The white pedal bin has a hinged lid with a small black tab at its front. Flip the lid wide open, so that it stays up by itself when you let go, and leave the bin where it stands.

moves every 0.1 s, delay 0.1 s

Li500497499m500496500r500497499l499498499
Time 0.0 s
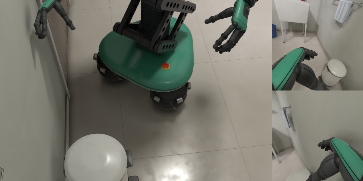C554 R424699460536558427429467438096t515488623i521606624m504606625r487607622l472604602e432679595 L554686442425566491488500599096t515512623i521394624m504394625r487393622l472396602e602650554

Li501493497m500485496r498486494l497495497
Li502494498m500485496r498486494
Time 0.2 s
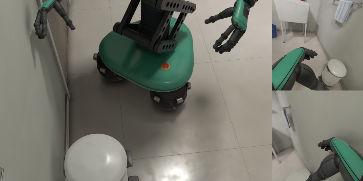C554 R424699460536558427429467438096t515488623i521606624m504606625r487607622l472604602e432679595 L554686442425566491488500599096t515512623i521392623m504388625r487388620l471393601e602650554

Li503494497m501485494r498486493l497496497
Li502494497m501486493r498487492l498496497
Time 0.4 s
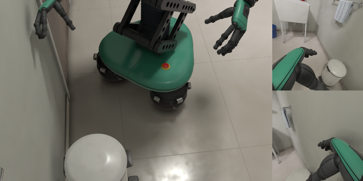C554 R424699460536558427429467438096t515488623i521606624m504606625r487607622l472604602e432679595 L554686442425566491488500599096t515512623i523388622m504377621r485378615l469391599e602650554

Li501494497m500486493r499488492l499496497
Li501492495m500488493r499492494l499496497
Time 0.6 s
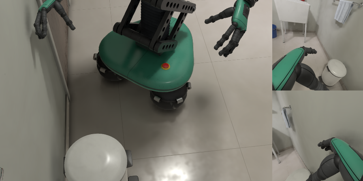C554 R424699460536558427429467438096t515488623i521606624m504606625r487607622l472604602e432679595 L554686442425566491488500599096t515512623i524384620m505367616r484369610l468389598e602650554

Li501493495m500491494r499495497l499496497
Li501492495m500493496l499497497
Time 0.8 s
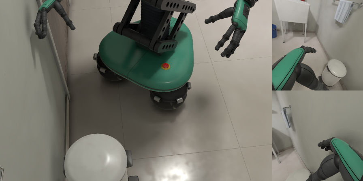C554 R424699460536558427429467438096t515488623i521606624m504606625r487607622l472604602e432679595 L554686442425566491488500599096t515512623i525379616m505361612r484365607l467387596e602650554

Li501489492m500495497
Li501490492m500496498l499498498
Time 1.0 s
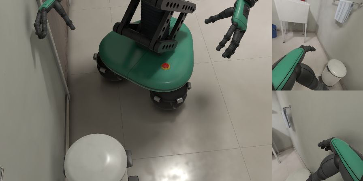C554 R424699460536558427429467438096t515488623i521606624m504606625r487607622l472604602e432679595 L554686442425566491488500599096t515512623i525373613m504357610r483364606l467387596e602650554

Li501491493m500496498l499497497
Li501490491m500496498
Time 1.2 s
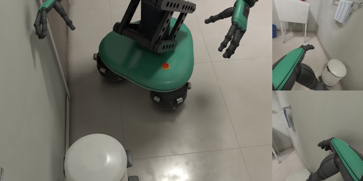C554 R424699460536558427429467438096t515488623i521606624m504606625r487607622l472604602e432679595 L554686442425566491488500599096t515512623i526366607m504354608r483364606l467386596e602650554

Li501492492m500496497
R500502500 L500502500i500495494m500495496
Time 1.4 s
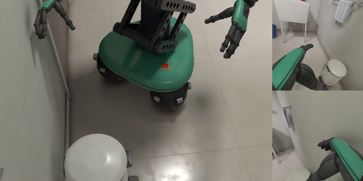C554 R424699460536558427429467438096t515488623i521606624m504606625r487607622l472604602e432679595 L554686442425566491488500599096t515513623i527360602m504351607r483364606l467386596e602650554

R500508500e504509500 L500507500i500497496e495509501
R500516500e506518499 L500514500e492517501
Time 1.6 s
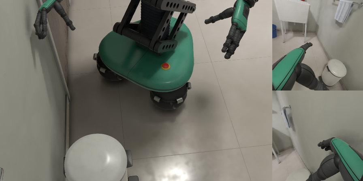C554 R424701460536558427429467438096t515488623i521606624m504606625r487607622l472604602e432680594 L554688442425566491488500599096t515512623i526358599m504348604r483364606l467386596e601651554

R500523500501500499500e506526500 L500521500501500499500i500499499e490523501
R500525500e506528499 L499525500e489525500
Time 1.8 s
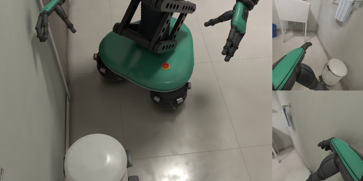C554 R424706460537559428429468438096t515488623i521606624m504606625r487607622l472604602e434685594 L554692442426566491488499599096t515512623i527357598m504348603r483364606l467386596e599656554

R500529500e506528499 L500529500e488526500
R500526500e504527499 L500525500e490524500
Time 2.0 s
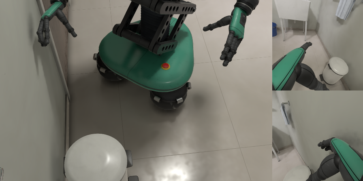C554 R424712460537559428429468438096t515488623i521606624m504606625r487607622l472604602e435691594 L554698442426567492488499599096t515512623i527357598m504348603r483364606l467386596e596661554

R500522500500500500500e503526500 L500522500e491522500
R501521500e503526500 L500521500e491521500
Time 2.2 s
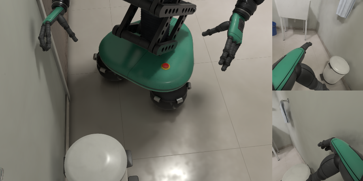C554 R424717460537559428428468438096t515488623i521606624m504606625r487607622l472604602e435697594 L554703442426567492488499599096t515512623i527357598m504348603r483364606l467386596e594666554

R500522500e503526500 L500521500e490522500
R500522500e503526500 L500521500e490522500
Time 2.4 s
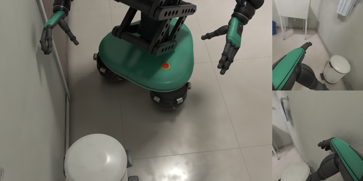C554 R425722460537559428429469438096t515488623i521606624m504606625r487607622l472604602e436702594 L554708442426567492488499599096t515512623i527357598m504348603r483364606l467386596e592670554

R500522500e502526500 L500521500e490522500
R500520500e502526500 L500521500e489522500
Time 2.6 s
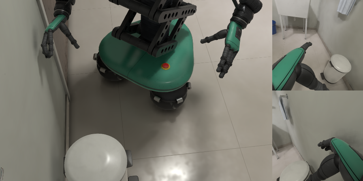C554 R425727460537559428429469438096t515488623i521606624m504606625r487607622l472604602e437707594 L554712442426567492488499599096t515512623i527357598m504348603r483364606l467386596e590674554

R500519500e503526499 L500520500e489522500
R500519500e503526499 L500519500e489523500
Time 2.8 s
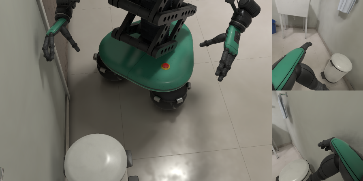C554 R424731460537559428429469438096t515488623i521606624m504606625r487607622l472604602e437713594 L555717442426567492488499599096t515512623i527357598m504348603r483364606l467386596e588679554

R500519500e503526499 L499520500e488524500
R500519500e503527499 L500520500e487525499
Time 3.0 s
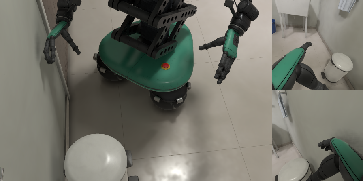C554 R425735460537559428428469438096t515488623i521606624m504606625r487607622l472604602e438718594 L554721442426567492488499599096t515512623i527357598m504348603r483364606l467386595e586684554

R500516499e504527499 L500517500e486525500
R499511499499500500500e504527498 L500513500499500501500e486524500
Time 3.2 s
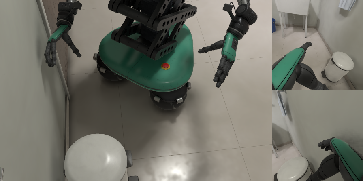C554 R425739460537559428428469438096t515488623i521606624m504606625r487607622l472604602e439724594 L554725442426567492488499599096t515512623i527357598m504348603r483364606l467386595e583689554

Re504519499 Le489518500
R500499500499500501500
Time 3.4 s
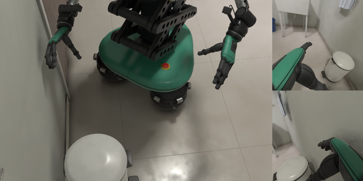C554 R424740460537559428428468438096t515488623i521606624m504606625r487607622l472604602e439729593 L554727442425566491488500599096t515512623i527357598m504348603r483364606l467386595e580693554

R500497500499500501500
hold
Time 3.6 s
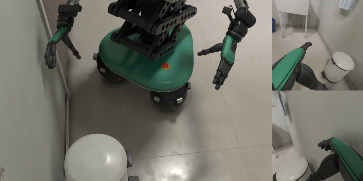C554 R424739460536558427429467438096t515488623i521606624m504606625r487607622l472604602e440729593 L554726442425566491488500599096t515512623i527357598m504348603r483364606l467386595e580694554

hold
hold
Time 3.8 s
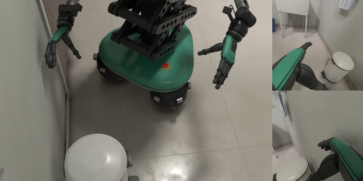C554 R424739460536558427429467438096t515488623i521606624m504606625r487607622l472604602e440729593 L554726442425566491488500599096t515512623i527357598m504348603r483364606l467386595e580694554

L498507498499502499500e505499497
L495515495497504497500e509499494
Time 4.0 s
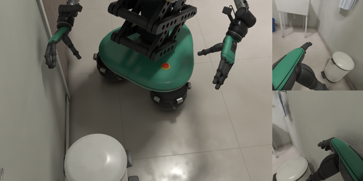C554 R424739460537558427429467438096t515488623i521606624m504606625r487607622l472604602e440729593 L554727442426566491489501599096t515512623i527357598m504348603r483364606l467386595e581693554

L492525491494506495500e512502488
L489532488492508494500e517502484
